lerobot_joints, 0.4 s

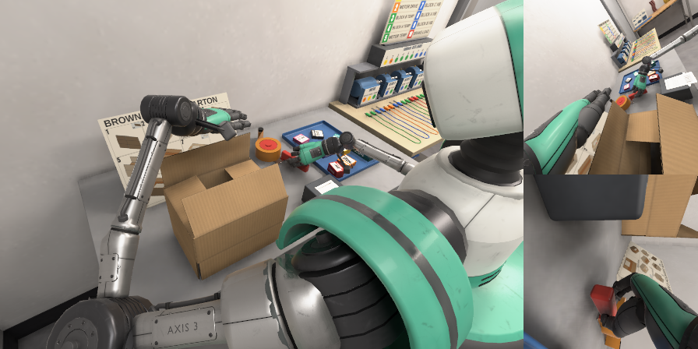R joints 18 38 -18 87 84 -45 -118, 574 -235 35, 76 3 -64, -5 100 -1, 17, tips 15 30 124, 24 61 125, 6 62 125, -10 40 61, -21 40 55. L joints 46 55 -25 119 88 -71 -13, 460 139 303, 13 -20 -97, -50 83 -24, 29, tips 55 -104 74, 27 -143 97, 5 -153 102, -18 -145 97, -40 -121 88. Torso joints 282. Base. Camera -13 383 692, 59 -46 -66, -57 -82 7
{"right_j1.pos": 18.1, "right_j2.pos": 38.4, "right_j3.pos": -18.2, "right_j4.pos": 86.7, "right_j5.pos": 84.5, "right_j6.pos": -45.1, "right_j7.pos": -118.2, "right_grip.pos": 18, "right_thumb_x.pos": 15.3, "right_thumb_y.pos": 29.5, "right_thumb_z.pos": 124.1, "right_index_x.pos": 24.0, "right_index_y.pos": 60.7, "right_index_z.pos": 125.1, "right_middle_x.pos": 6.2, "right_middle_y.pos": 62.3, "right_middle_z.pos": 125.2, "right_ring_x.pos": -9.6, "right_ring_y.pos": 40.0, "right_ring_z.pos": 61.3, "right_little_x.pos": -20.7, "right_little_y.pos": 39.5, "right_little_z.pos": 54.9, "left_j1.pos": 46.4, "left_j2.pos": 55.5, "left_j3.pos": -25.0, "left_j4.pos": 119.1, "left_j5.pos": 87.5, "left_j6.pos": -70.5, "left_j7.pos": -13.3, "left_grip.pos": 31, "left_thumb_x.pos": 55.5, "left_thumb_y.pos": -103.8, "left_thumb_z.pos": 74.3, "left_index_x.pos": 26.8, "left_index_y.pos": -143.0, "left_index_z.pos": 97.0, "left_middle_x.pos": 4.9, "left_middle_y.pos": -153.4, "left_middle_z.pos": 102.1, "left_ring_x.pos": -17.7, "left_ring_y.pos": -145.2, "left_ring_z.pos": 97.3, "left_little_x.pos": -39.6, "left_little_y.pos": -120.9, "left_little_z.pos": 87.8, "t1.pos": 282.2, "forward.pos": 0.0, "left.pos": 0.0, "turn_left.pos": 0.0}

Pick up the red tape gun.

{"right_j1.pos": 24.5, "right_j2.pos": 41.1, "right_j3.pos": -18.4, "right_j4.pos": 90.8, "right_j5.pos": 81.2, "right_j6.pos": -49.7, "right_j7.pos": -107.7, "right_grip.pos": 2, "right_thumb_x.pos": 17.2, "right_thumb_y.pos": 51.3, "right_thumb_z.pos": 117.0, "right_index_x.pos": 22.0, "right_index_y.pos": 50.0, "right_index_z.pos": 121.4, "right_middle_x.pos": 5.4, "right_middle_y.pos": 51.3, "right_middle_z.pos": 121.0, "right_ring_x.pos": -9.6, "right_ring_y.pos": 40.0, "right_ring_z.pos": 58.3, "right_little_x.pos": -20.7, "right_little_y.pos": 39.7, "right_little_z.pos": 52.5, "left_j1.pos": 46.4, "left_j2.pos": 55.5, "left_j3.pos": -25.0, "left_j4.pos": 119.1, "left_j5.pos": 87.5, "left_j6.pos": -70.5, "left_j7.pos": -13.3, "left_grip.pos": 31, "left_thumb_x.pos": 55.1, "left_thumb_y.pos": -104.0, "left_thumb_z.pos": 75.1, "left_index_x.pos": 26.7, "left_index_y.pos": -143.0, "left_index_z.pos": 97.1, "left_middle_x.pos": 4.9, "left_middle_y.pos": -153.2, "left_middle_z.pos": 102.3, "left_ring_x.pos": -17.8, "left_ring_y.pos": -144.8, "left_ring_z.pos": 97.9, "left_little_x.pos": -40.3, "left_little_y.pos": -122.9, "left_little_z.pos": 85.1, "t1.pos": 282.3, "forward.pos": 0.0, "left.pos": 0.0, "turn_left.pos": 0.0}
